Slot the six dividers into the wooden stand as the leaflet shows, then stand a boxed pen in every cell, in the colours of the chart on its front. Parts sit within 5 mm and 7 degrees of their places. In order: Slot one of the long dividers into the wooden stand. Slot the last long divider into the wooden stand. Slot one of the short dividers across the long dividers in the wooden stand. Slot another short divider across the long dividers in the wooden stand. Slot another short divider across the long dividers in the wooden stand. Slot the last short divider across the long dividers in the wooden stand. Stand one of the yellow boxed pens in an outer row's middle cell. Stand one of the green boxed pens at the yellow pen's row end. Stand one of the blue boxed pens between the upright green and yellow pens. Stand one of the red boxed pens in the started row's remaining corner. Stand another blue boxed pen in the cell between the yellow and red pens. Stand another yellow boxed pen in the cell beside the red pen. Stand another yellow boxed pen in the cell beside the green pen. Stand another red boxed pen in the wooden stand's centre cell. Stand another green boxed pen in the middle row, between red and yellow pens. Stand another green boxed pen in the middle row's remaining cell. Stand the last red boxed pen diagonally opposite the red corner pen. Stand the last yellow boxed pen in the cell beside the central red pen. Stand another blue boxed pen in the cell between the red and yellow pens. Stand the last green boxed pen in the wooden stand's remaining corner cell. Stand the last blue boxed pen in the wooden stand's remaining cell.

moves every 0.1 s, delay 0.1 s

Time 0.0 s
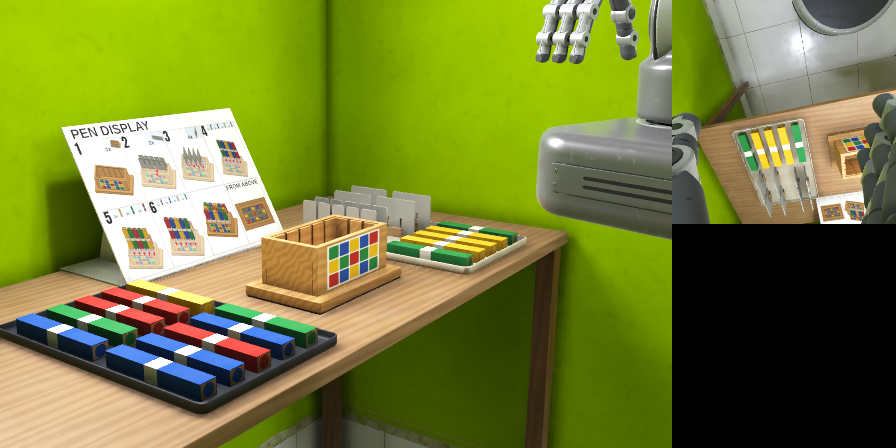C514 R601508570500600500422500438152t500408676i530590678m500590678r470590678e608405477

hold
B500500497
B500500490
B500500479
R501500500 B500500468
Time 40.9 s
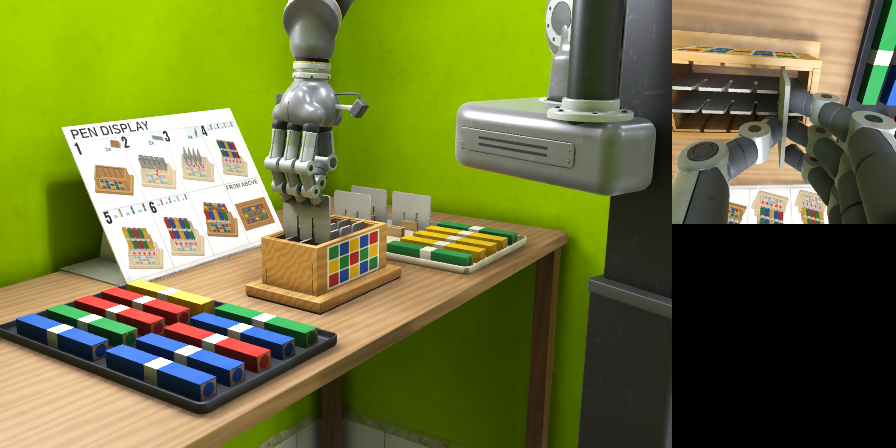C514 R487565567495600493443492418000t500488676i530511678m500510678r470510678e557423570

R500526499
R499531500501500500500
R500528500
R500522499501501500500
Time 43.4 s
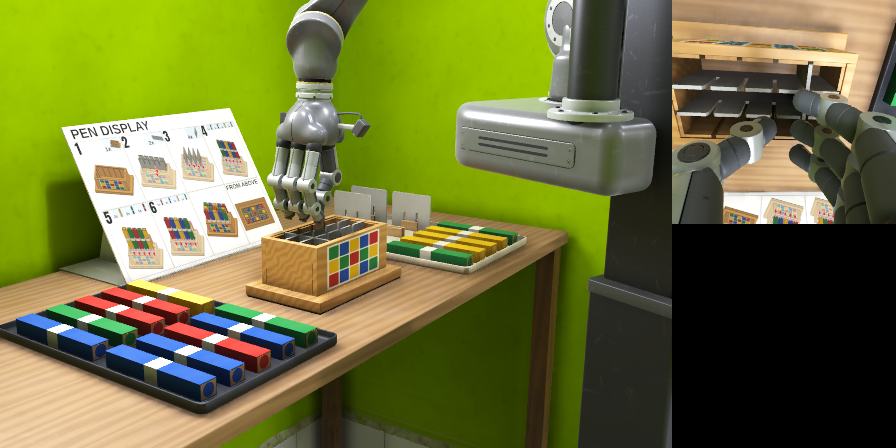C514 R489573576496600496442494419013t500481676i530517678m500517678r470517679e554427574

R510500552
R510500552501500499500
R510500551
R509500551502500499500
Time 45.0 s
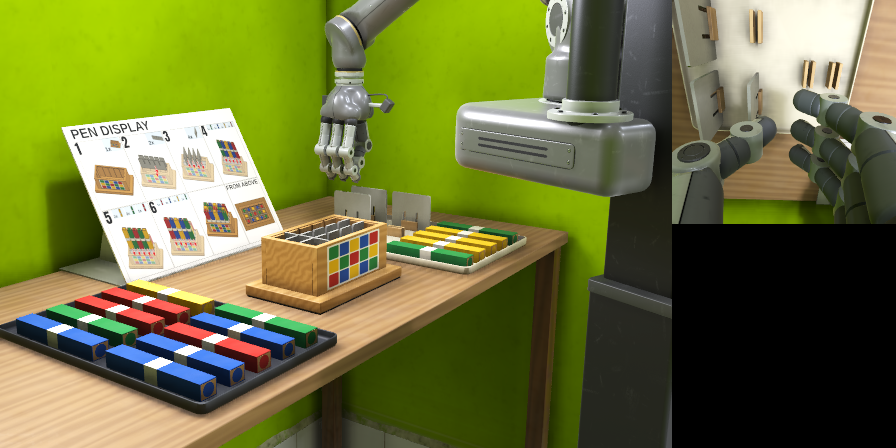C514 R506574667499600498441498419013t500480676i530517678m500517678r470517679e566458602

R504512522
R502510513
R501505505
R500501501
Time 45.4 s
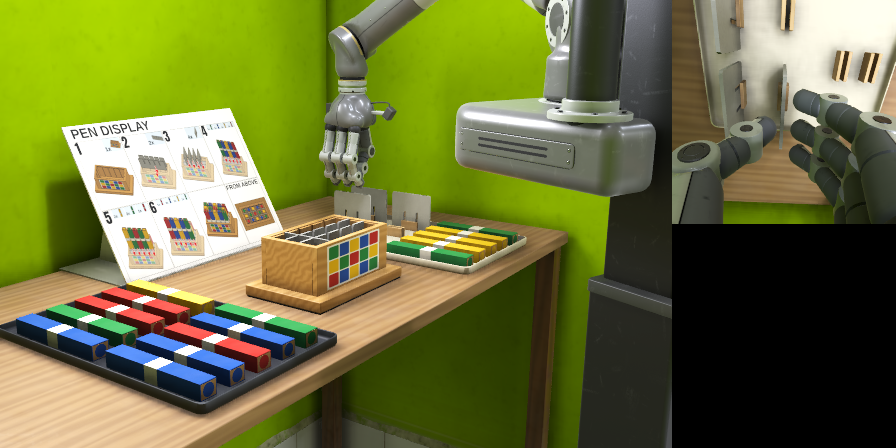C514 R508579676500600499442500419013t500480676i530517678m500517678r470517679e563468605

hold
hold
R500508500
R500515500
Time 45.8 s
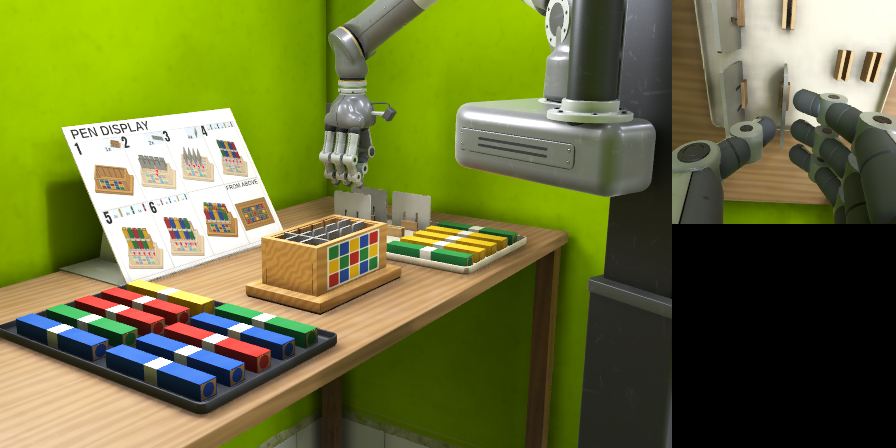C514 R508579676500600500442500419013t500480676i530517678m500517678r470517679e563468605

R500518500
R500515501
R500511500
R500506499
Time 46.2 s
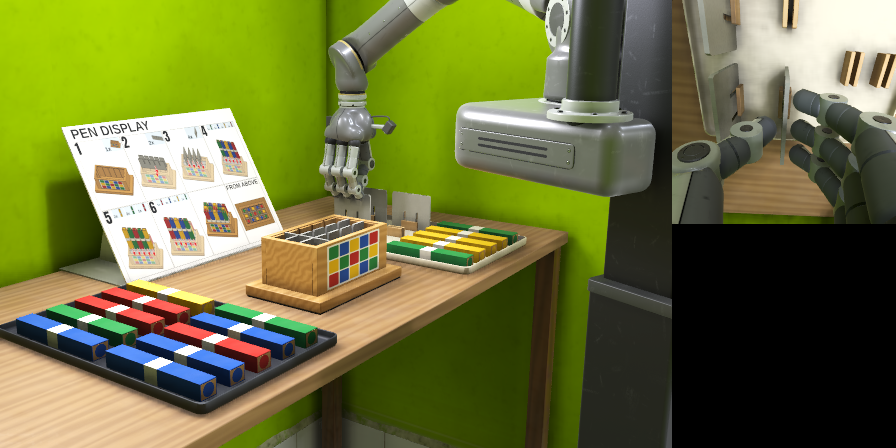C514 R508586676500600500442500419013t500480676i530517678m500517678r470517679e562472606

R500502500
R500500500
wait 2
Rt500505499i500496500m500496500r500495499
Rt500506499i500495500m500495500r500494499
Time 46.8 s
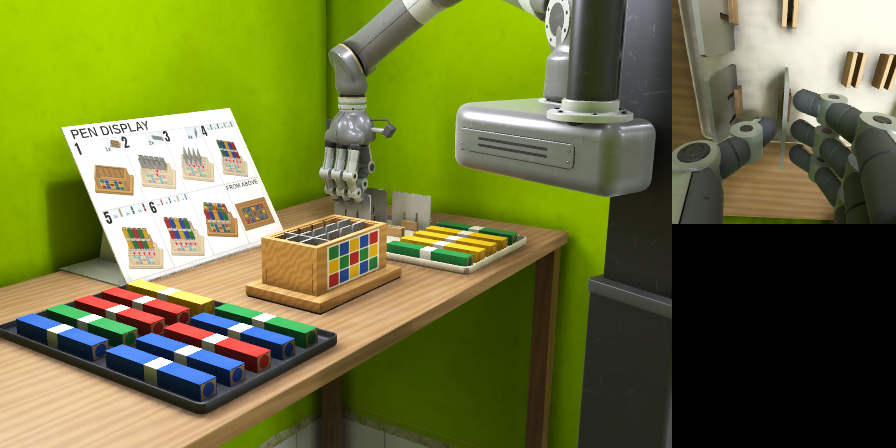C514 R508587676500600500442500419013t500481676i530517678m500516678r470517679e562473607

Rt500506500i500495500m500495500r500494500
Rt500505500i500495500m500495500r500495500
Rt500505500i500495500m500495500r500495500
Rt500501500i500499500m500499500r500499500
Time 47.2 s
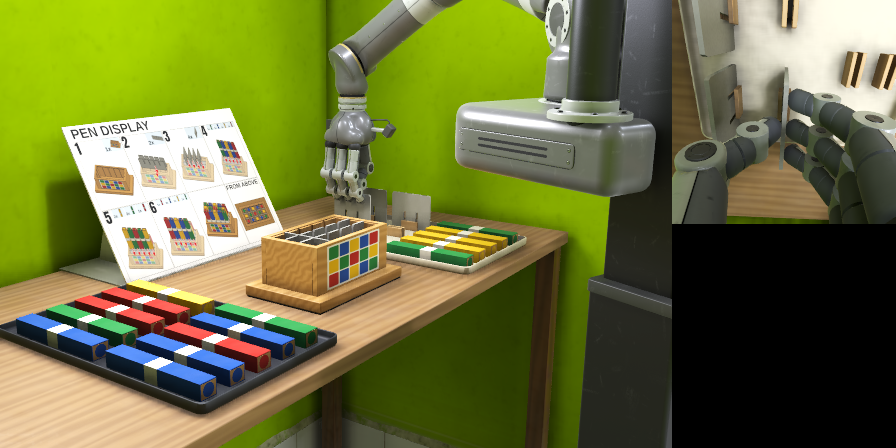C514 R508587676500600500442500419002t500486676i530511678m500511678r470511678e562473607

Rt500506497i500498498m500498498r500498498
Rt500510495i500496498m500496498r500496498
R500497500t500513494i500494497m500494497r500494497
R500481500499500501500e505491499
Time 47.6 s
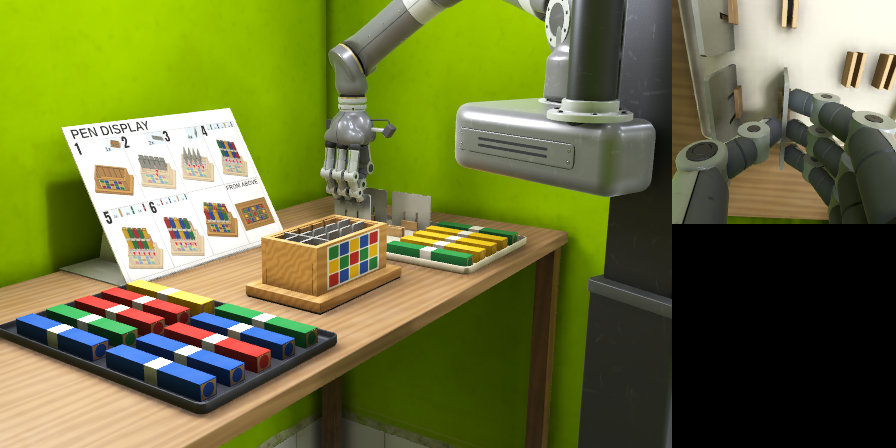C514 R508587676500600500442500419000t500488676i530511678m500511678r470510678e562473606

R500466497498500502500i500493498r500493498e510482497
R500467482496500503500m500494498e515475495
R497475464494500504500
R495482455492500505500
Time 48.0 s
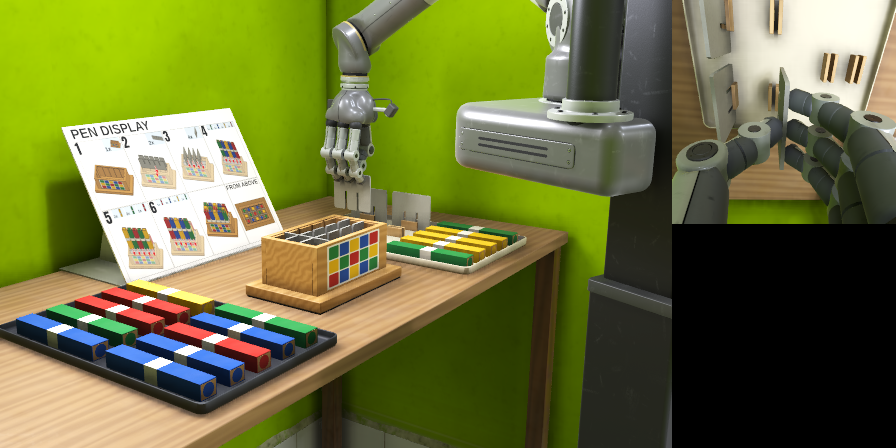C514 R507575670496600496442495419000t500488675i530510678m500510678r470510678e567466605

R495485452492500505500
R495486451492500505500
R495486451492500505500
R496487451492500505500
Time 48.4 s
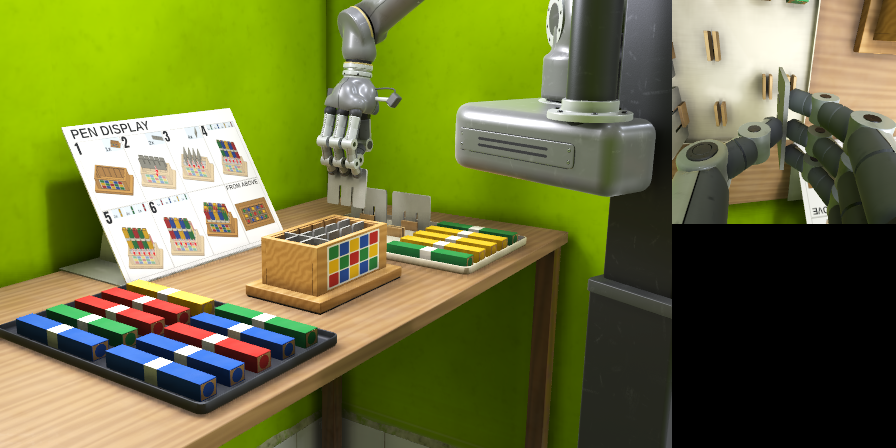C514 R505568649489598486442482420000t500488675i530510678m500510678r470510678e575453601

R496488451492500505500
R495489450492500505500
R494491450491500506500
R494493450491500506500e519494496
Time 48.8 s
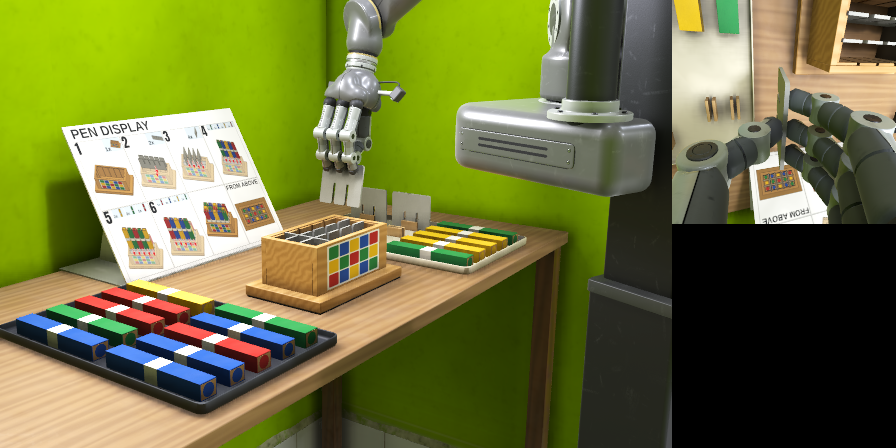C514 R502563627482595475444469423000t500488675i530510678m500510678r470510678e583444596

R495495450492500505500e518495496
R496498449492500505500
R495499449492500505500
R495499452492500505500
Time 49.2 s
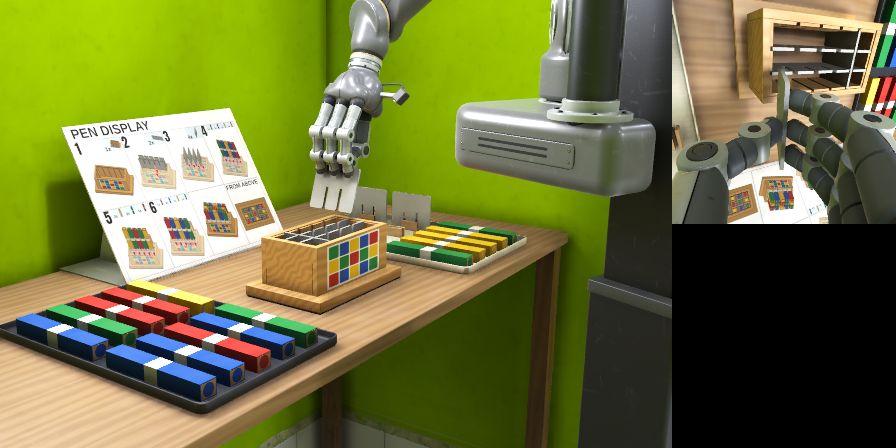C514 R500561604474590465447457427000t500488675i530510678m500510678r470510678e590441594

R495500455493500505500
R496503462495500504500
R497505471496500503500
R498506482
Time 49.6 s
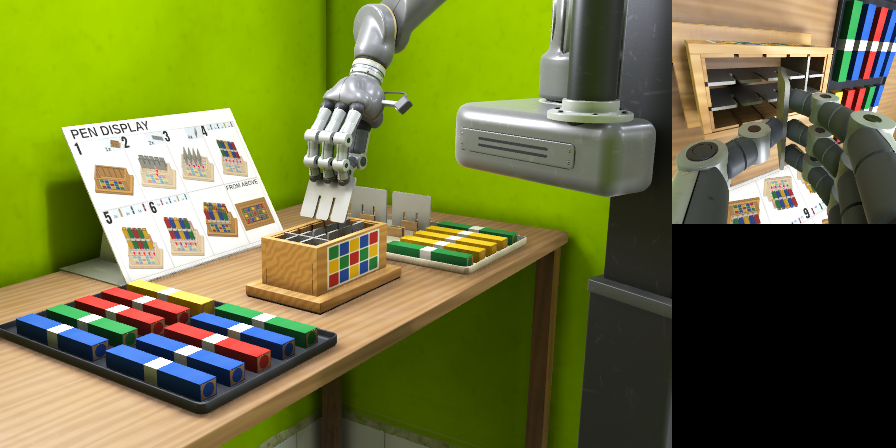C514 R498561586469585458450448431000t500488675i530510678m500510678r470510678e594441593

R499505490
R500503494
R500501497
hold
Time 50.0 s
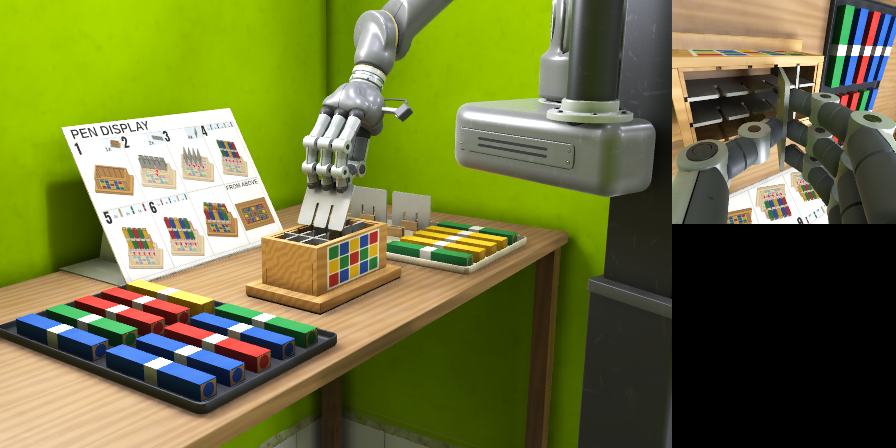C514 R498563581468584457450446432000t500488675i530510678m500510678r470510678e594442594

hold
hold
R500505500499500501500
R501510501498500502500
R501509502
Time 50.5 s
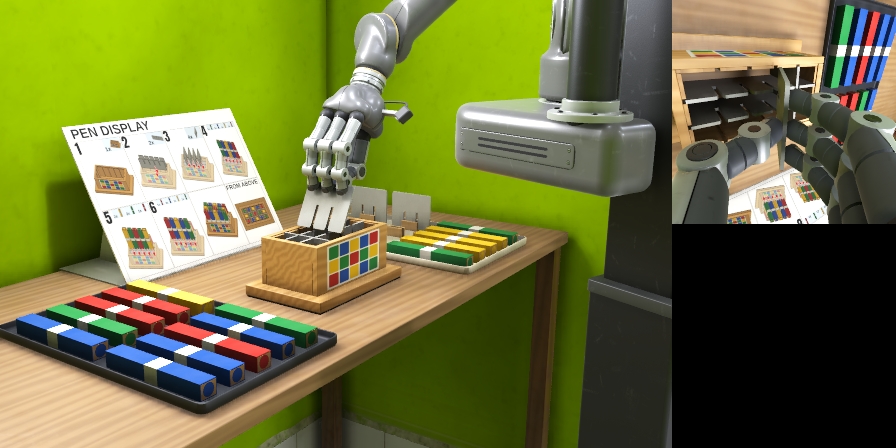C514 R498564581468584456451446432000t500488675i530510678m500510678r470510678e594443595

R500505501
R501502501
R501502502
R502502504
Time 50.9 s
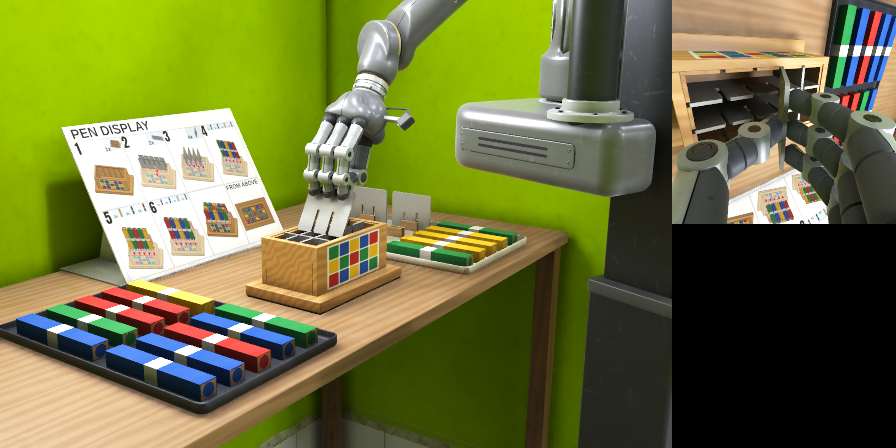C514 R498566582467583455451444433000t500488675i530510678m500510678r470510678e595446597

R502501503501500499500
R498498497506500495500
R494496492512500491500
R491495488515499489500
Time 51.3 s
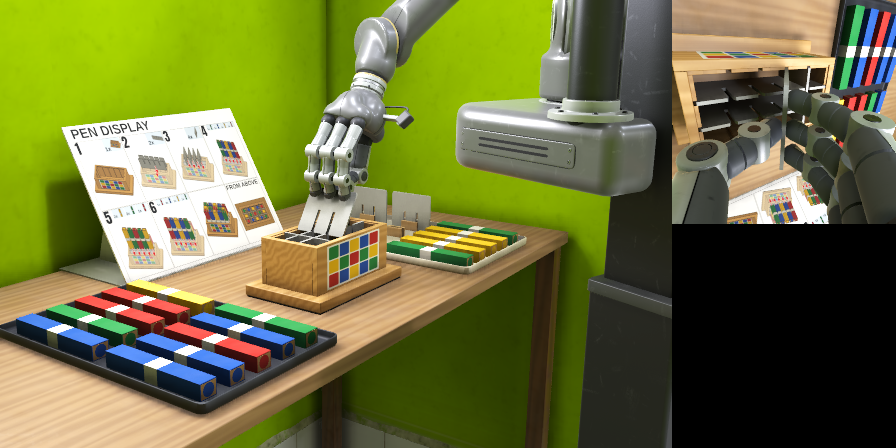C514 R498566582471587460449450430000t500488676i530510678m500510678r470510678e593443595

R491495487515500489500
R491497487515500490500
R490498487514500490500
R491498488512500491500
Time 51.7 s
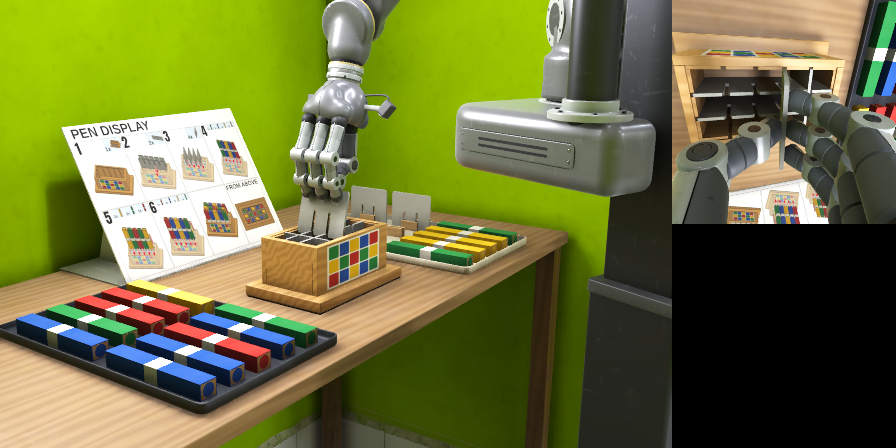C514 R495565577486597480443476421000t500488676i530510678m500510678r470510678e574427581

R493498491510500493500
R497499496
hold
R500500500
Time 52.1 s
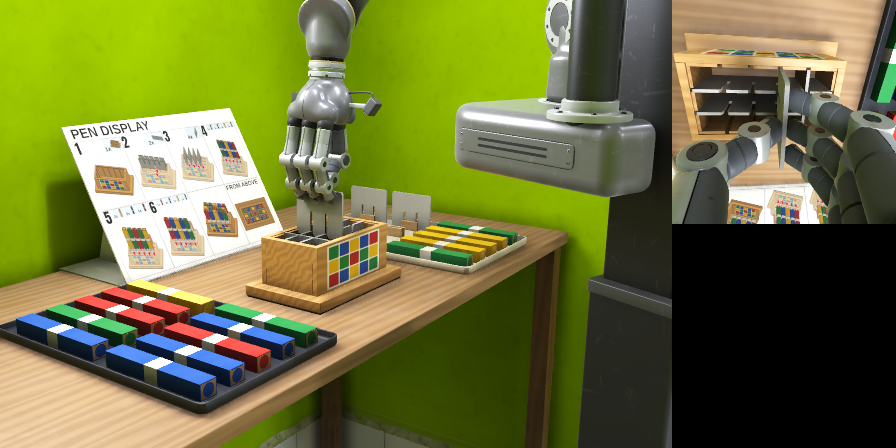C514 R492565574494599491441489420000t500488676i530510678m500510678r470510678e561421570

Rt500511496i500493497r500493497
hold
hold
R500513500501500500500
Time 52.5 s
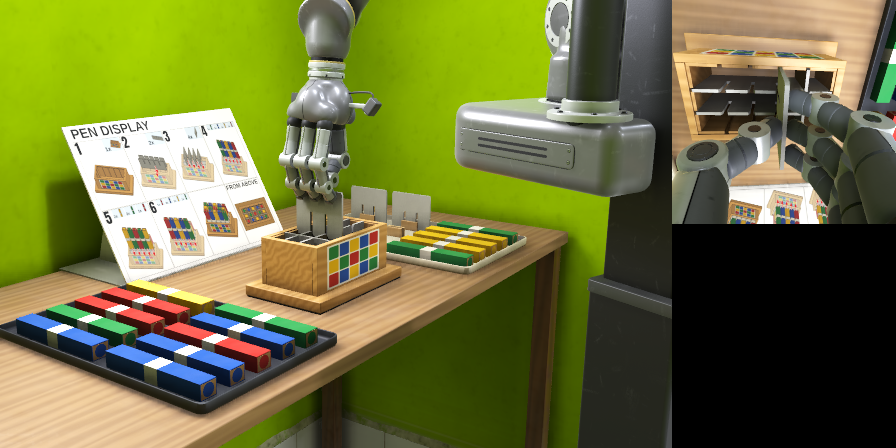C514 R492565574494599491442489420000t500488676i530510678m500510678r470510678e561421570

R500526500
R499531499501500499500
R500529500
R500522499
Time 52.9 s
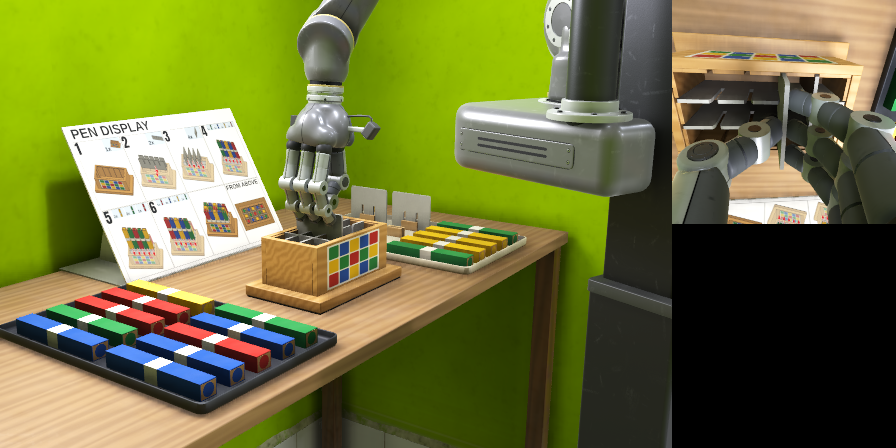C514 R492576574495600492442491419000t500488676i530510678m500510678r470510678e555426573

R500515499
R500507500
hold
hold
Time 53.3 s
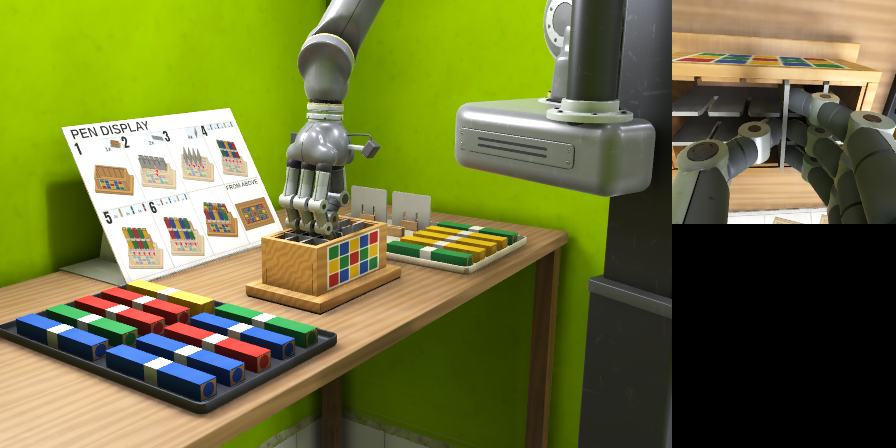C514 R492581574495600493442491419000t500488676i530510678m500510678r470510678e550430575

Rt500508496i500495497m500496498r500494497
Rt500503499i500498499m500498499r500498499
Rt500499500i500501500m500501500r500501500
Rt500498500i500502500m500502500r500502500
Rt500497500i500503500m500503500r500503500
Rt500496500i500504500m500504500r500504500
Rt500495500i500505500m500505500r500505500
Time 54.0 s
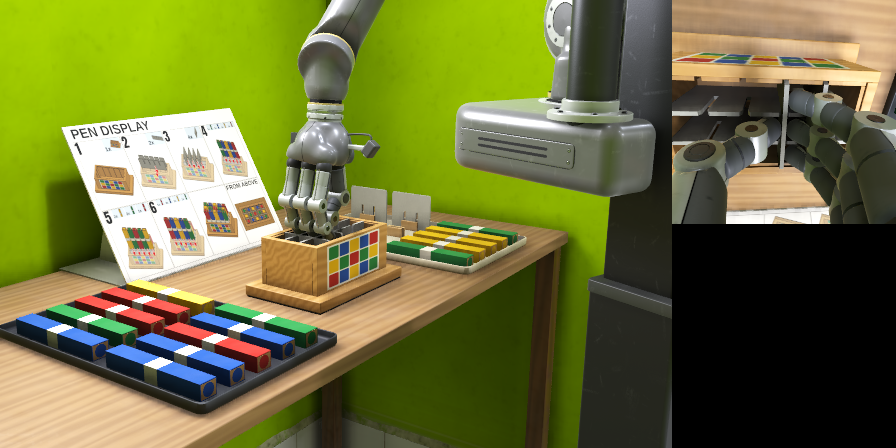C514 R492581574495600493442491419005t500485676i530513678m500513678r470513678e550430575

hold
Rt500498500m500502500
hold
R500498500
R500488500
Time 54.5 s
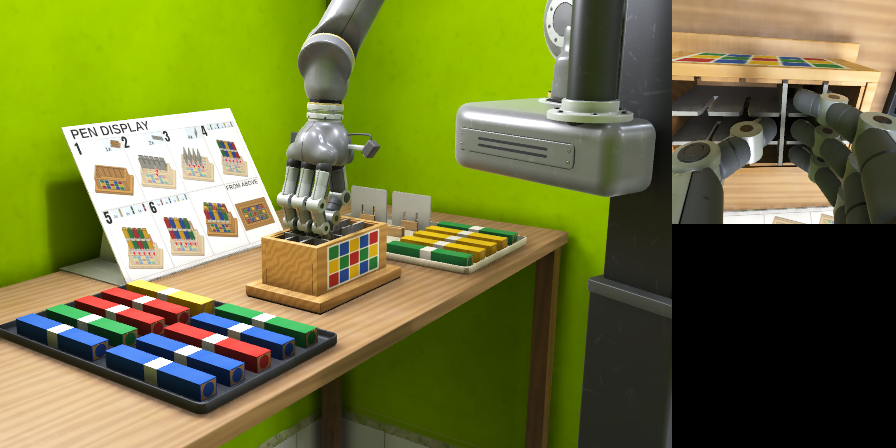C514 R492581573495600493442491419013t500481676i530517678m500517678r470517678e550430575

R502478502
R508479515
R514488529501500499500
R518496540
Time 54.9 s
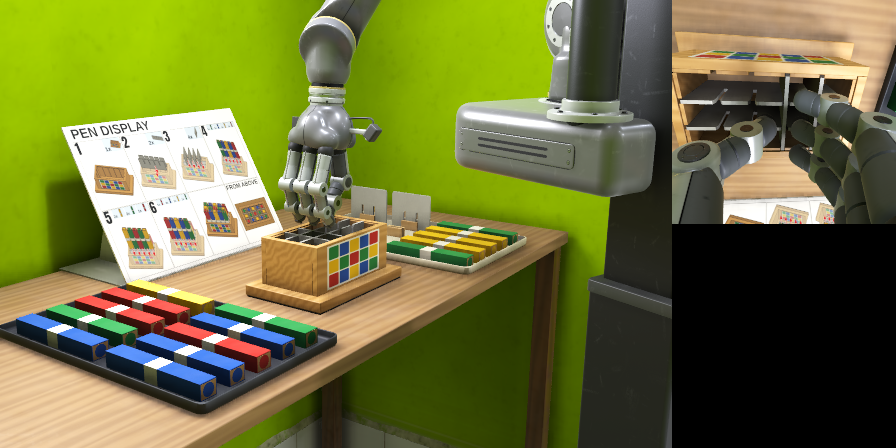C514 R493574576494600493442491419013t500481676i530517678m500517678r470517678e556426573

R521499545
R523500546501500499500
R523500547
R522500547501500499500
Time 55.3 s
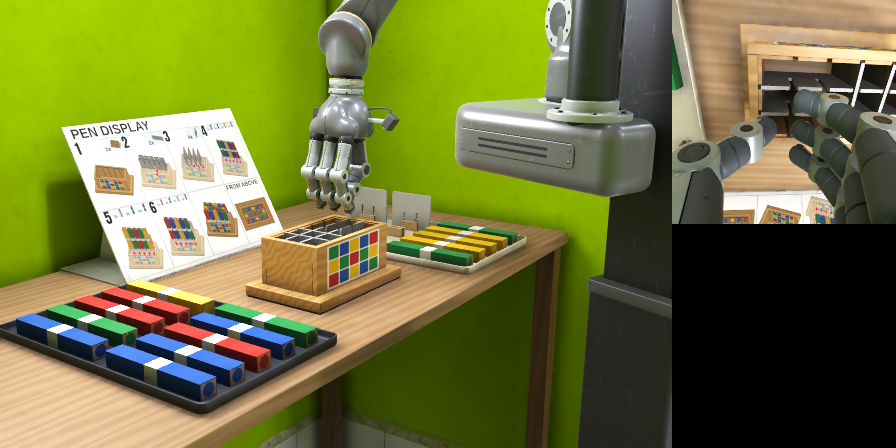C514 R502573595496600494442493419013t500481676i530517678m500517678r470517678e565427579

R522501547501500499500
R522500547502500499500
R523500547502500499500
R522500547502500499500
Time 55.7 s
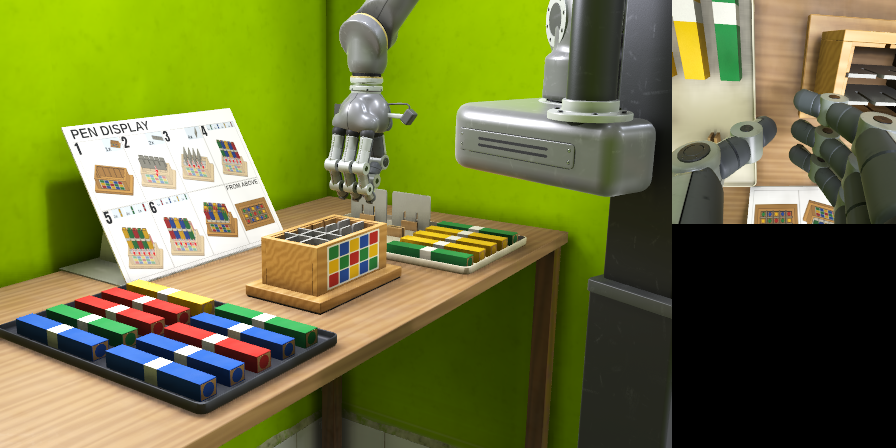C514 R511573613496600495442494419013t500481676i530517678m500517678r470517678e572431585

R522500547
R523500547501500499500
R523501547502500499500
R522500547502500499500
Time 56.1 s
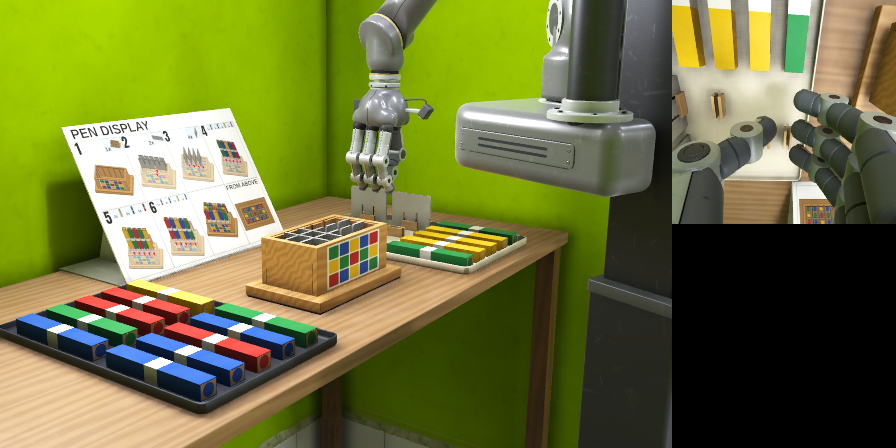C514 R522573637498600497442496419013t500481676i530517678m500517678r470517678e578437591

R521500546502500499500
R522501546
R522502545501500499500
R518506538
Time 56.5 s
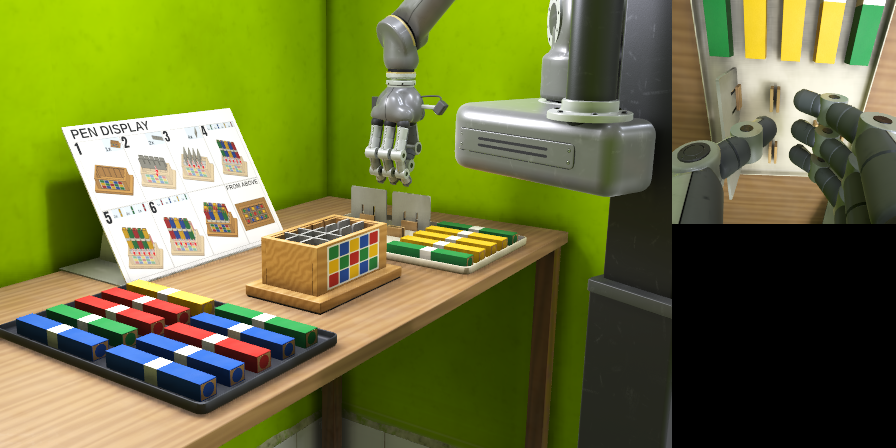C514 R532573658499600499442498419013t500481676i530517678m500517678r470517678e582445597

R514511530502500499500
R509512520
R505510511
R502506504
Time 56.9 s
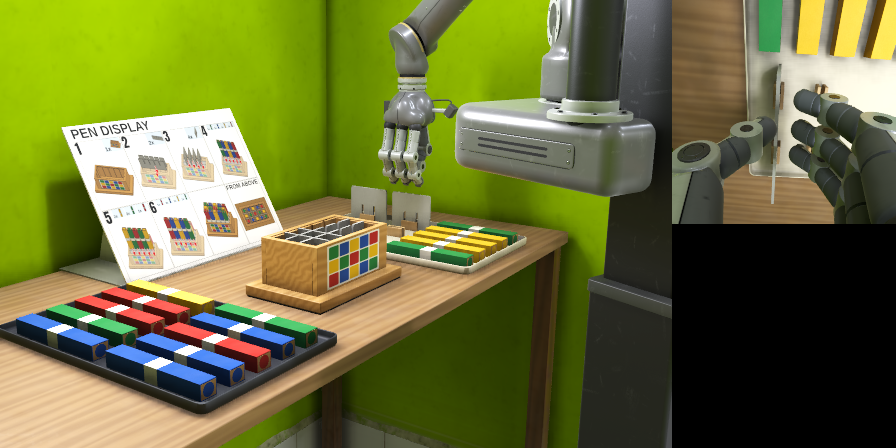C514 R539577672500600499442500419013t500481676i530517678m500517678r470517678e583454602

hold
hold
hold
R500507500
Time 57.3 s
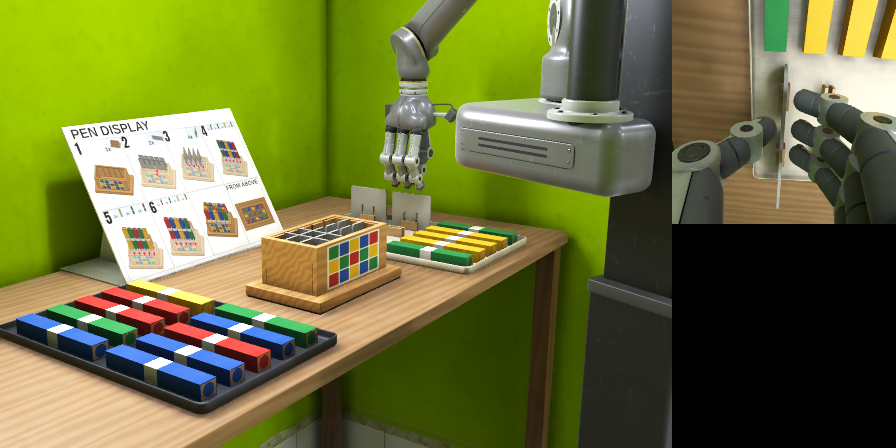C514 R539579673500600500442500419013t500481676i530517678m500517678r470517678e583455602

R500515500
R500518500
R500515500
R500510500
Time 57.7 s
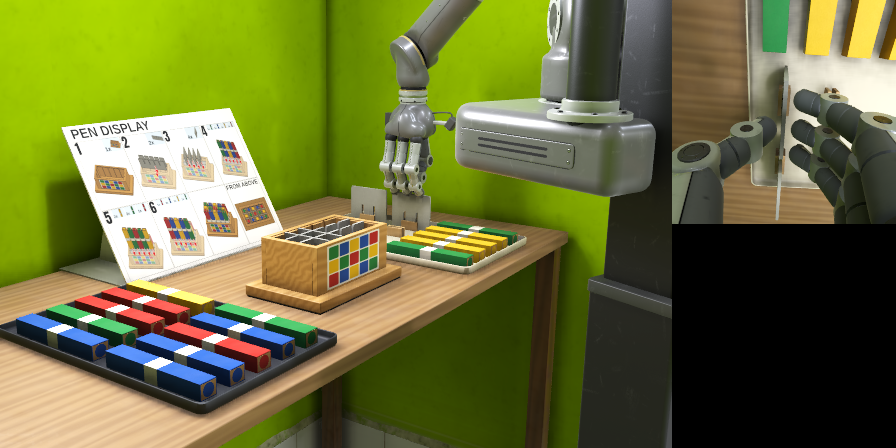C514 R539583673500600500442500419013t500481676i530517678m500517678r470517678e582458604

R500506500
hold
hold
hold
